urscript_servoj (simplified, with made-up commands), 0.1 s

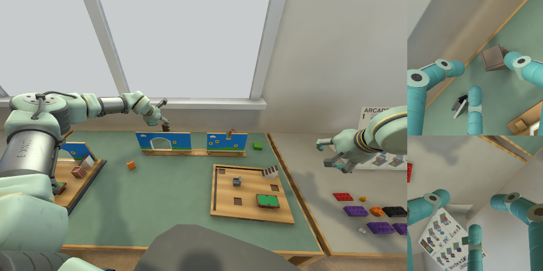R joints 104 54 -99 115 90 -88 76, 580 -279 229, 59 -4 -80, 78 28 56, 49, tips 0 -41 146, 25 15 147, -24 14 147. L joints 102 53 -121 74 -117 45 -71, 693 478 136, 62 13 -77, 0 -99 -16, 45, tips 0 46 146, 20 -11 147, -20 -12 147. Torso joints 304. Base. Camera 108 27 590, 74 24 -63, 31 -95 0
right: servoj([1.8235, 0.9468, -1.7319, 2.0115, 1.5761, -1.5373, 1.3225])
right: rq_move(167)
right: set_thumb([0.000, -0.041, 0.146])
right: set_index([0.025, 0.015, 0.147])
right: set_middle([-0.024, 0.014, 0.147])
left: servoj([1.7817, 0.9268, -2.1198, 1.2871, -2.0416, 0.7883, -1.2398])
left: rq_move(174)
left: set_thumb([0.000, 0.046, 0.146])
left: set_index([0.020, -0.011, 0.147])
left: set_middle([-0.020, -0.012, 0.147])
set_torso([0.304])
set_base([0.000, 0.000, 0.0000])

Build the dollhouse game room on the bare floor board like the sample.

right: set_index([0.024, 0.014, 0.147])
right: set_middle([-0.025, 0.014, 0.146])
left: rq_move(178)
left: set_thumb([0.000, 0.047, 0.146])
left: set_index([0.018, -0.010, 0.147])
left: set_middle([-0.018, -0.010, 0.147])
